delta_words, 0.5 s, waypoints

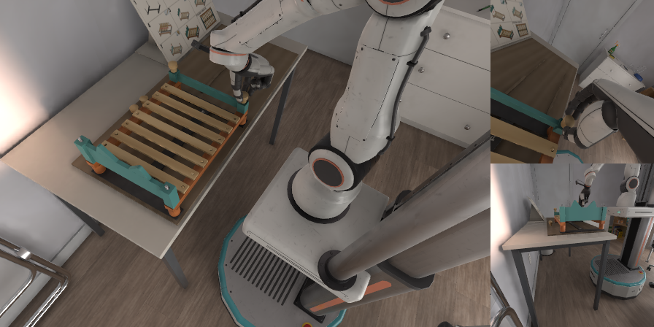R 49 676 709, -1 100 0, 56 0 83, 25, tips 20 42 176, 33 89 178, 9 88 177, -14 57 93, -30 56 84. Base. Camera 1617, 7 84 54, 100 -8 0

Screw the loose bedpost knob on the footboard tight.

R down 1 away 1 cw 60 close 17t504515497i499495498m500495498r500501492l501502493 B500500500
